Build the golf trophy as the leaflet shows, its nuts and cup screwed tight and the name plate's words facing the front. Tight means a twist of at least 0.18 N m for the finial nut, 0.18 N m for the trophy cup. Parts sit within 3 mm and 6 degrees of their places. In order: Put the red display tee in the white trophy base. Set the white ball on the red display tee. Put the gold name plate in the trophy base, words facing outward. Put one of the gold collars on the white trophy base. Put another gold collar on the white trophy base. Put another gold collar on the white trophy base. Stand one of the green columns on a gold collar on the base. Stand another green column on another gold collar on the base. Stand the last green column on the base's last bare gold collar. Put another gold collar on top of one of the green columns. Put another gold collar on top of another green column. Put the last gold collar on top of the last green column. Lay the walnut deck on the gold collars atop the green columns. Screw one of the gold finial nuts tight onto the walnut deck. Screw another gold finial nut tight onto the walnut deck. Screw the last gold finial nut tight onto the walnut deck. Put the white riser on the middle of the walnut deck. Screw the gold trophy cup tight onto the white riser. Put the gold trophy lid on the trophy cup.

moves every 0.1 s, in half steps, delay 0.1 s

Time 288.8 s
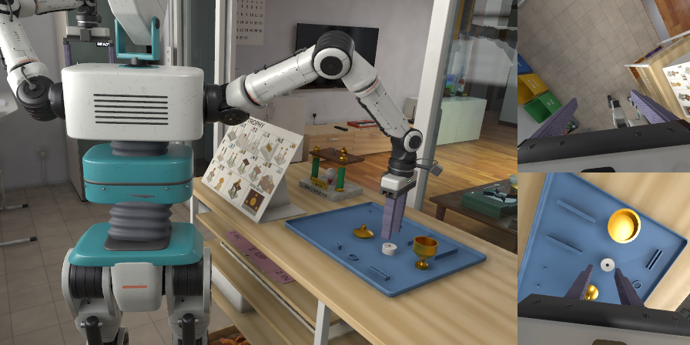C518 R596627511500600501435500424053e542510496 L358547628500600500599500510128e323494563

R502506496
hold
hold
hold
hold
R498510501
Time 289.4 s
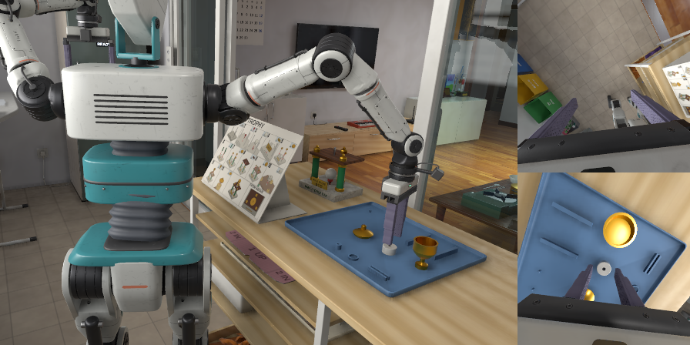C518 R596629509500600500435500424053e542511495 L358547628500600500599500510128e323494562

R496522501
R496534501
R498538501
R501530502
R500518500
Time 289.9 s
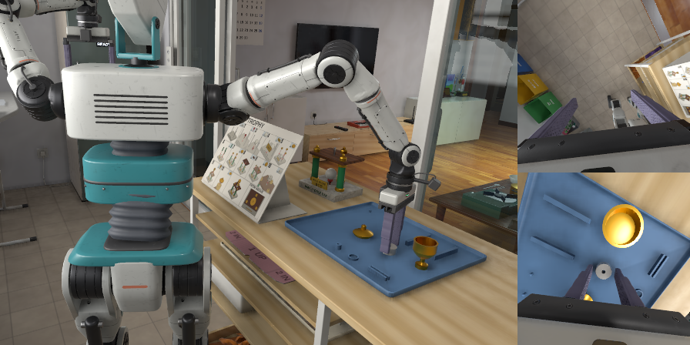C518 R595635510500600500435500424053e544514496 L358547628500600500599500510128e323494562

R500508500
hold
hold
R500500500500500500475
hold
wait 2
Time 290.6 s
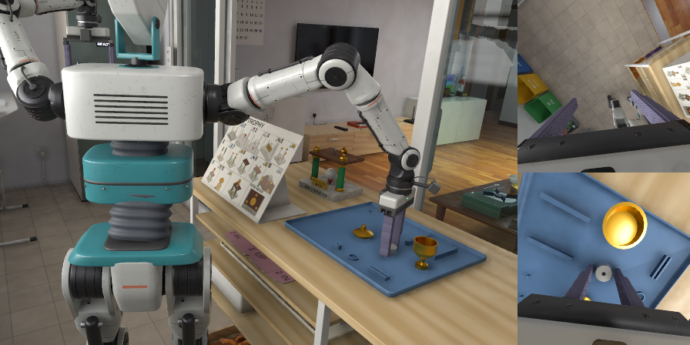C518 R595638510500600500435500424053e545516497 L358547628500600500599500510128e323494563

hold
hold
R500498500
R500486500
R500474503e489488494
R496462517e486478499
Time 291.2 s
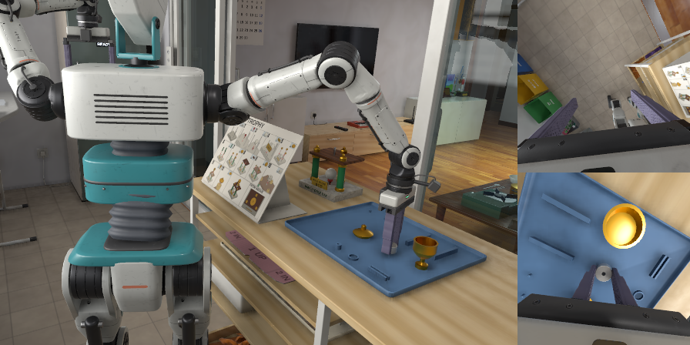C518 R595637510500600500435500424037e545515496 L358547628500600500599500510128e323494563

R493454535498498501500e489470512
R491454560498492501500
R488458584501484502500
R486460594501476502500
R484460595500472500500
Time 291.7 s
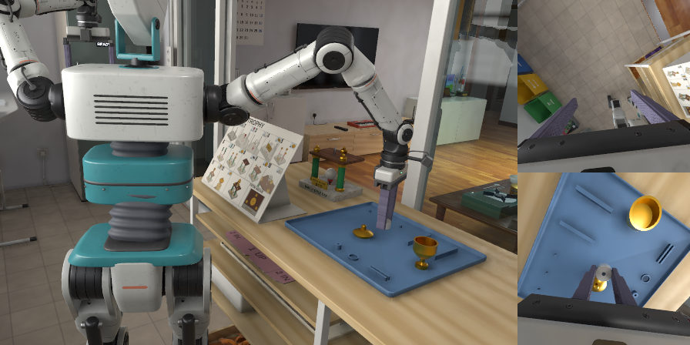C518 R594625523500600500440500420037e543507501 L358547628500600500599500510128e324494562

R483462597502472499500
R483464597501470502500e505492525
R484462595501468502500e508498522
R486462594503468500500e509498526
R484462595501466502500e512500529
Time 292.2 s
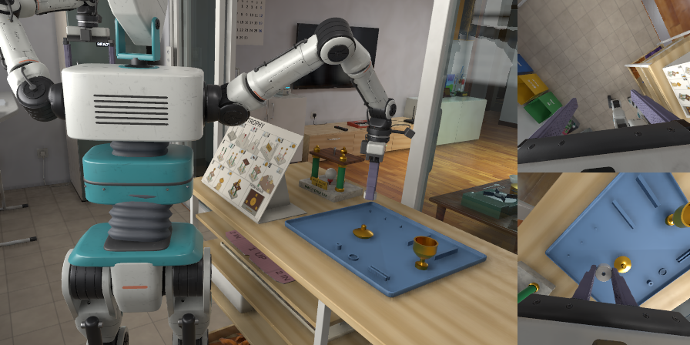C518 R589613552500600499469499405037e544502510 L358547628500600500599500510128e324494562

R484460595501466502500e515506532
R483460594502466499500e513508534
R483460594502466499500
R483458594501466502500
R480460594501466502500
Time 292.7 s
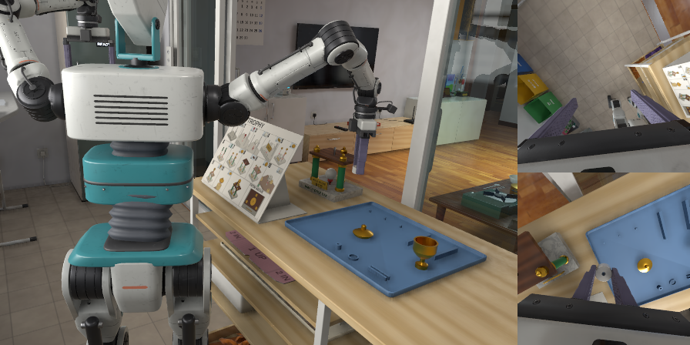C518 R585602579500600499502499400037e548503520 L358547628500600500599500510128e324494562

R480464594502468499500
R480468596502468499500
R480476599501468502500
R480484602501470502500
R483492597502474499500
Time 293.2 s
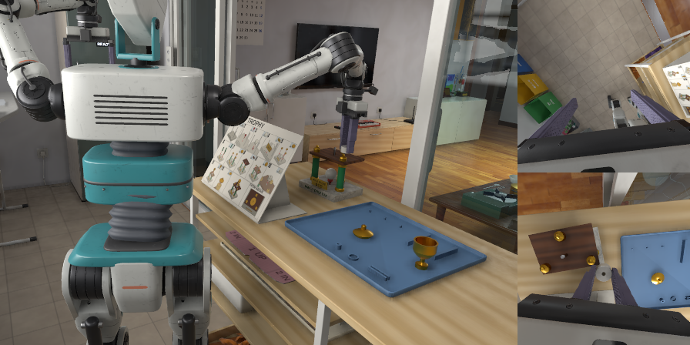C518 R579593606500600499533499406037e553510535 L358547628500600500599500510128e324494562

R485496590503478500500
R486498578503482500500
R488502566503486500500
R492502549504490499500
R495502531
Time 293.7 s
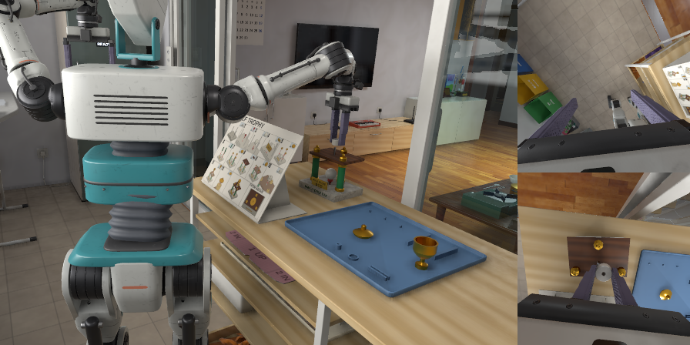C518 R576593627500600499549499413037e552516556 L358547628500600500599500510128e324494562

R497502515
R500504506
hold
hold
hold
R499506498
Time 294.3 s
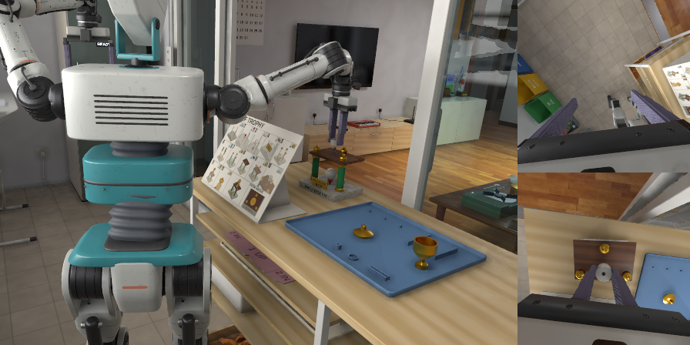C518 R576594630500600500550500413037e551516559 L358547628500600500599500510128e324494562

R499510498
R500510500
R500508500
R500506500
R500508500
